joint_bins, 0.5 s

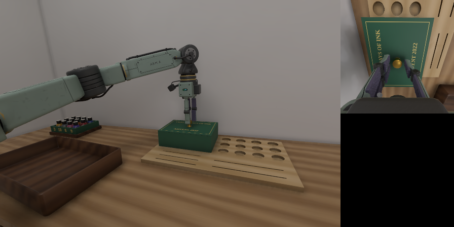R joints -8 102 84 59 -97 -101 38, 820 -248 115, 0 0 -100, -100 2 0, 36. Torso joints 612. Base. Camera 184 -436 293, 90 38 -23, 38 -92 -6

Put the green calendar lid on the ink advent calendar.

127 125 128 131 130 130 127 78 128 128 128 128
